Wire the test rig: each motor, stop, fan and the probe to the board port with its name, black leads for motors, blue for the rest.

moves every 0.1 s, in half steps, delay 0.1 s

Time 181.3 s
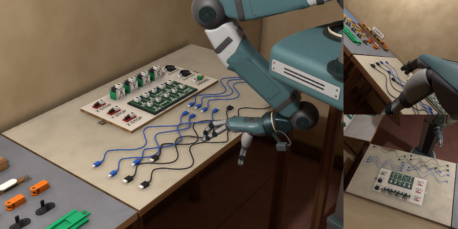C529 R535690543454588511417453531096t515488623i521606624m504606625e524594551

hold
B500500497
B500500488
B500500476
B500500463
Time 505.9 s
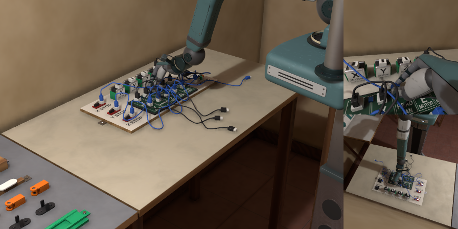C529 R480706675444582488476498597001t516535625i516557626m507545563e545584632

R503516499
R503516499
hold
R501506498t497512496i502487495
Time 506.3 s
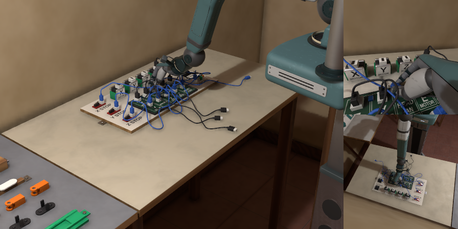C529 R480707675444582488476498597000t518536625i516558626m507545563e545585632

R503494499501498498500
R508480498506492492500
R512470495515484485500
R512470495519478481500
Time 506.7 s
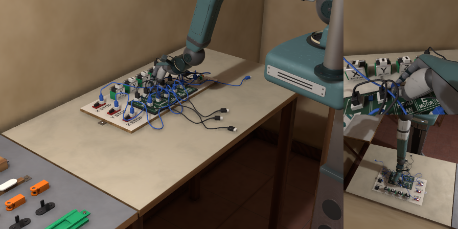C529 R481705674446584488474497596001t516536625i516558626m507545563e546583632

R510478498522476480500
R505486503521476482500
R504492505521476482500
R503494506521476482500
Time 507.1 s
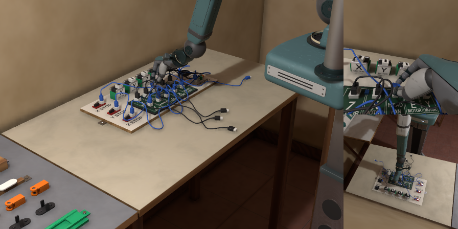C529 R483701674459591493457488590001t515536625i516558626m507545563e547577631

R503496506521476482500
R504498505523476483500
R504500505525476484500
R505500503524478485500
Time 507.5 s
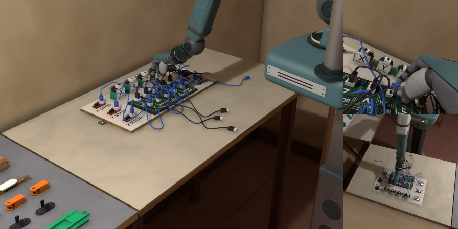C529 R485700676472596502441481579001t515536625i516558626m507545563e547576631

R504502502520482488500
R502500501511488492500
R500500500504496497500
hold
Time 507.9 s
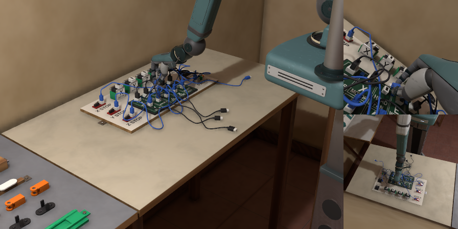C529 R486700677479597511429477567001t515536625i516558626m507545563e547576631

hold
R501508503t501513496i503485495
R502516505i503484494
R502518505t501514495
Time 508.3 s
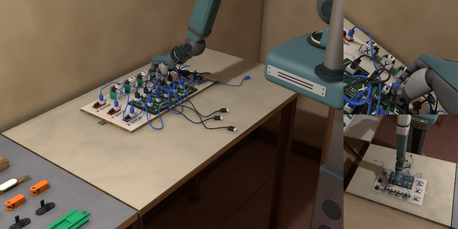C529 R486701677479597511430477567001t515536625i516558626m507545563e547576631

R501512503
R506506497500500500500
R509504491
R501502498
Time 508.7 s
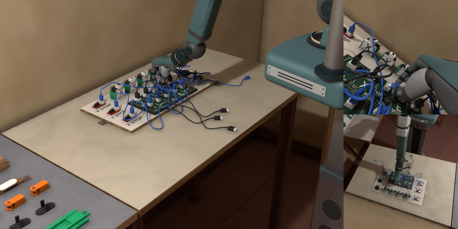C529 R486703677479597512430477567001t515535625i517557626m507545563e547578632

R494502503
R498502499
R504500493
R500500496
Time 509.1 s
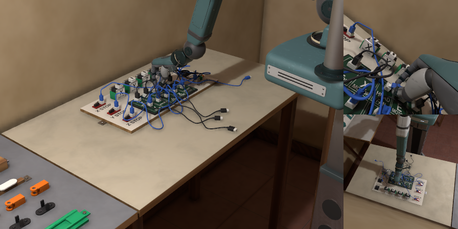C529 R486704677479597511430477567001t514535624i517557626m507545563e547579632

R493502501
R496504498
R505502491t503514495i502485494
R505502491
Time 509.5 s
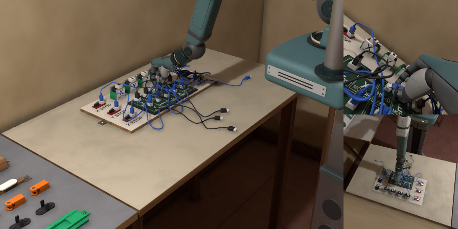C529 R486704677479597511430477567000t513536624i517557626m507545563e547579632

R497504496
R494504499495498493500
R491502495490498488500
R490500493488498484500t504513496
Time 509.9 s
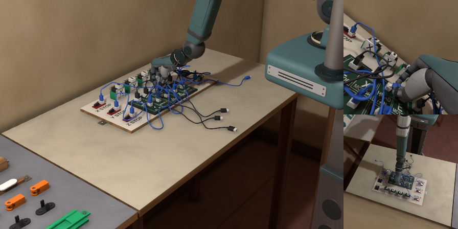C529 R486704677481598509429480567000t514536624i516557625m507545563e547578632

R489500492486498484500
R487502491486498484500
R488504489487500486500
R490506488486508497500
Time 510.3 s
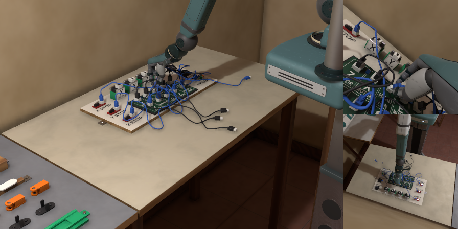C529 R484703676492600501427493568000t513536624i516558625m507545563e546577631

R495508488486516504500t504515496i503486495
R498508492495506502500
R497510496504490493500
R496512500503492495500
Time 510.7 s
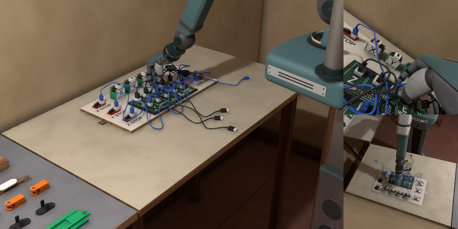C529 R483703674491600496430497571000t513536624i517558626m507545563e546576630

R497514501498502499500
R499514502
hold
hold
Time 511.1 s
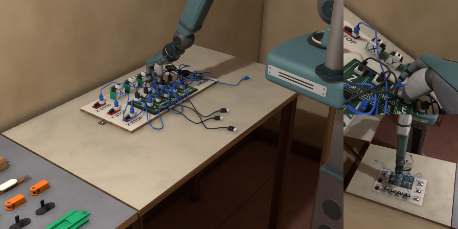C529 R483703675492600496429498570000t513536625i518557625m507545563e546577630

hold
hold
R498504499502496496500
R498498499506490497500
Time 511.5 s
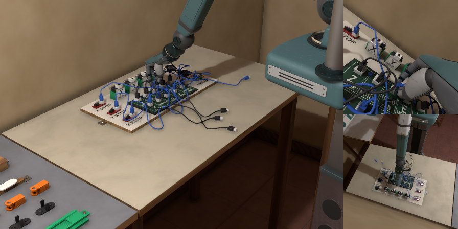C529 R483703675493600496429498570000t513536625i518557625m507545563e546577630

R500496500509492500500t504514495i501487495
R504492502511496508500
R509486505512502516500
R512484507513502518500
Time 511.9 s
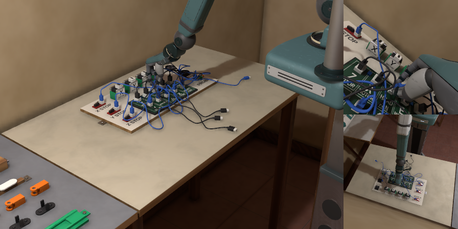C529 R483702675490600502426491567001t513535624i517557625m507545563e546576630

R514490508514502516500
R512498507513502514500t503514496i501488496
R509502505507502508500
hold
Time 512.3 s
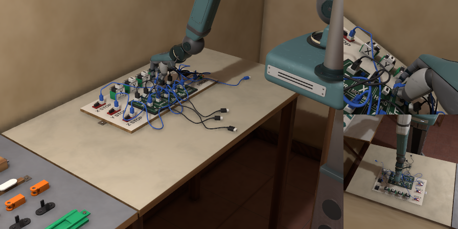C529 R485700677480597511429478567001t514535624i517557626m507545563e547575631

hold
hold
R495508493500498500500t502515495i502485495
R490514488
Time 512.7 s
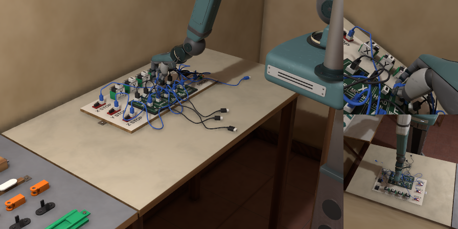C529 R486700677479597511429477567001t514536625i516558626m507545563e547576631

R492514489500498500500t503515495
R496510495t503516495i503485494
R500506500
R503504504
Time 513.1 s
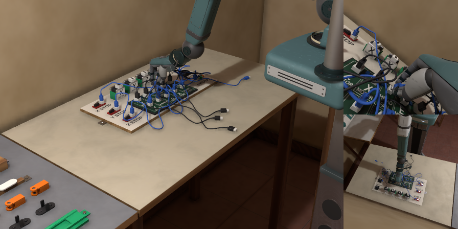C529 R484703675479597511428477566000t514536625i516557626m507545563e546578631

R503502506
R503502506500502500500
R507504499
R510504494
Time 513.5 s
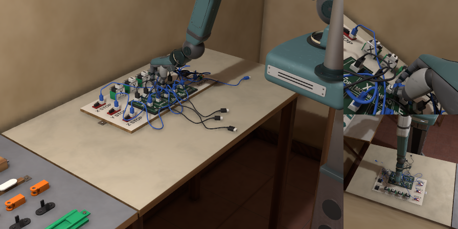C529 R485703676479597511429477567000t514536625i517557626m507545563e546578631

R504504497
R494502503
R498502499
R506502494
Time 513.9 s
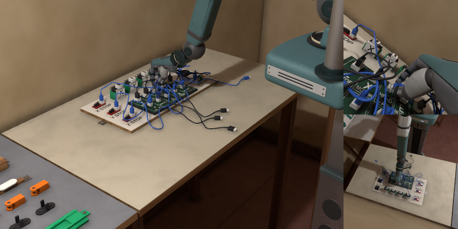C529 R485703676479597511429477567000t515536625i517558626m507545563e546578631

R499504497
R492504502500498500500
R498504499
R504504493
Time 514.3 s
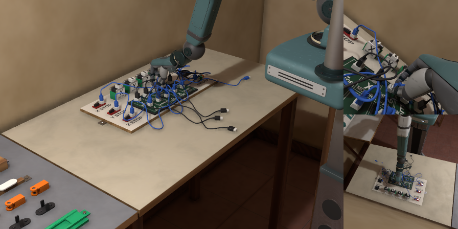C529 R485704675479597511429477566000t515537625i517558626m507545563e546579631

R503504495
R498504499498500499500t501514495
R496506500495500493500
R493506501490498488500
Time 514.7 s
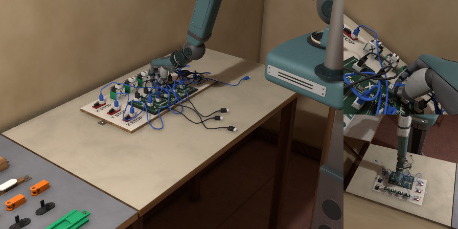C529 R485704675479597511429477566000t515537625i517558626m507545563e546578631

R492506498488498484500
R492506498486498484500
R490506497486498484500
R491506495485500485500
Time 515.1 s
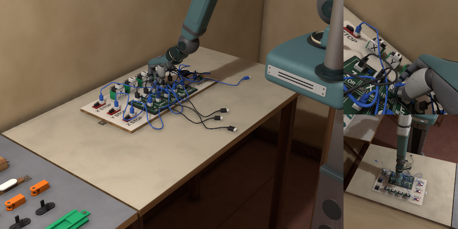C529 R484704675489599503427490567000t514537624i517558626m507545563e546577631

R493506492484510496500
R494506490486516506500
R496508491496504503500
R497508494506490494500
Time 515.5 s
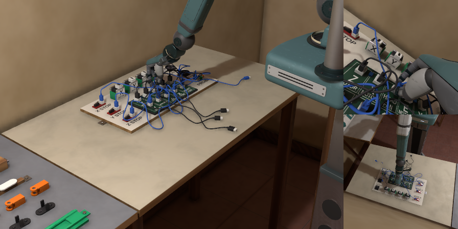C529 R483704674490599495431497572000t511537624i517558626m507545563e546577630

R496510498503492495500
R497512501498502499500
hold
hold
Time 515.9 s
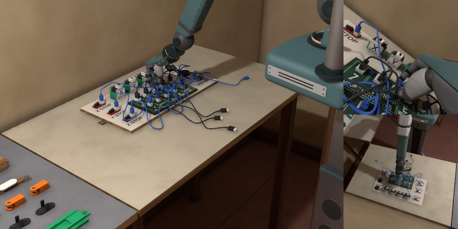C529 R483704674493600496429497570000t512537624i517558626m507545563e546578630

hold
R498504499502496496500
R500498500505492496500
R502492501508492502500i501486495
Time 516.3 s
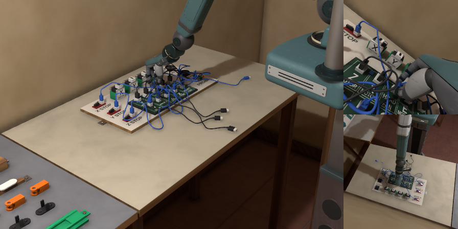C529 R483704674494600497428498569000t512537624i517558626m507545563e546578630

R504484502511496508500
R507478504512500516500
R511478506513502518500
R514490508514502516500
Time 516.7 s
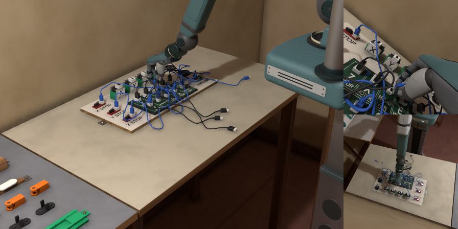C529 R484701675487599504427488567000t513537624i516558626m507545563e546575630

R513498509512502516500t503513496
R509502505
hold
R500502500500500500500
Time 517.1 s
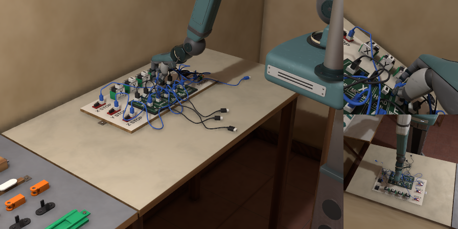C529 R486700677479597511429477567000t513536624i516558626m507545563e547576631

hold
hold
hold
R502494501i502487496
R500486500t503513496
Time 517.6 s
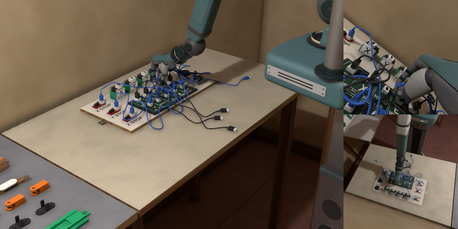C529 R486700677479597511429477567000t513536624i516558626m507545563e547576631

R500476500
R500468500t503512496
R504456500
R511446497501500498500
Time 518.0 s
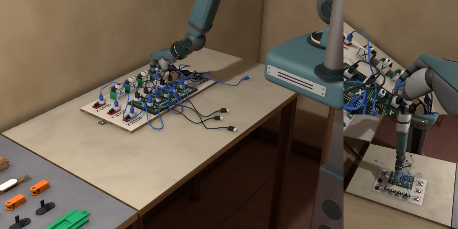C529 R486695677479597511429477567000t513536624i516558626m507545563e548572631

R523432494500498496500
R539426491502498492500
R559442486504496488500
R580466481504496484500
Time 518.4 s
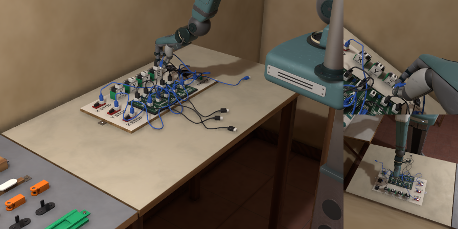C529 R492681676482598513428478566001t513536624i516558626m507545563e553559628

R591488478503494481500
R594496477503494481500
R594500477502496483500
R595502478502496483500
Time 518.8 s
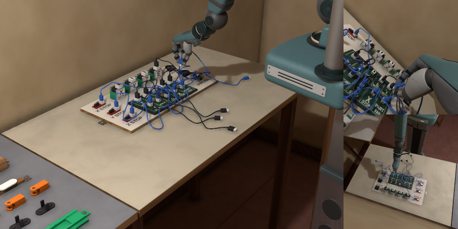C529 R510679671494599515423486562001t513536624i516558626m507545563e560549626

R593510479502496483500
R590522480502496483500
R576544484501498485500
R563566488499498488500
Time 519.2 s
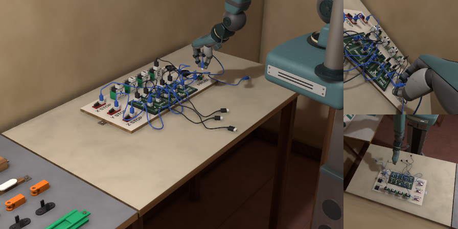C529 R529682666504599517420493560001t513536624i516558626m507545563e566545627

R546584490498498490500
R535590494499500493500
R528582494500500496500
R522568496
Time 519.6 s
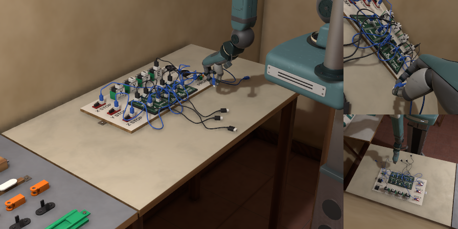C529 R538699664510598516420498560001t513536624i516558626m507545563e563557636

R517552502501500498500
R511538508501502498500
R513528514500504500500
R515524519500506500500
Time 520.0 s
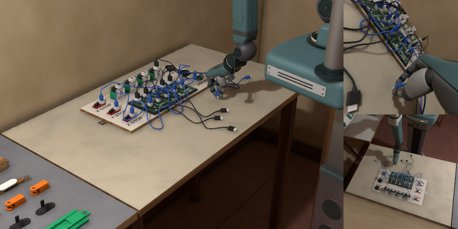C529 R541709665512598517420499560001t513536624i516558626m507545563e561568641

R514522516500506500500
R511518513500504500500
R508512506
hold
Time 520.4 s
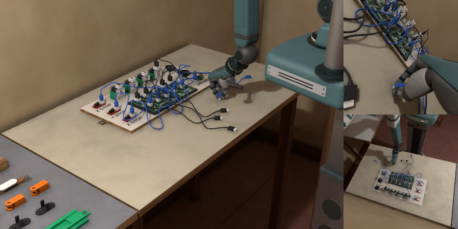C529 R544712668512598516422499563000t513536624i516558626m507545563e562572644

hold
R502508501
hold
hold
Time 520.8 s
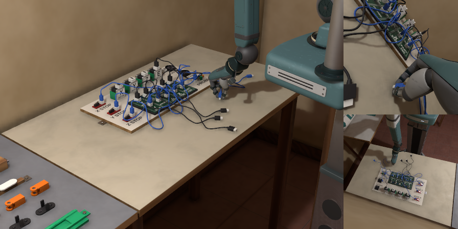C529 R544712668512598517422499563000t513536624i516558626m507545563e563572644

hold
hold
hold
hold
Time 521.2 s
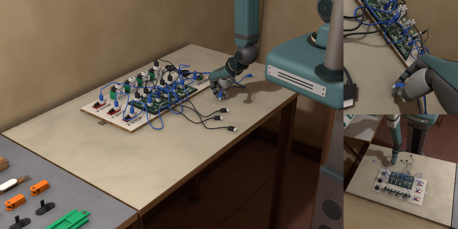C529 R544712668512598517422499563000t513536624i516558626m507545563e563572644

R499500502500500500500
hold
hold
hold
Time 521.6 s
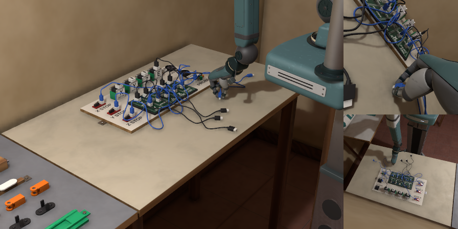C529 R544712669512598517423499563001t513536624i516558626m507545563e563572644

hold
R500500500
hold
hold
hold
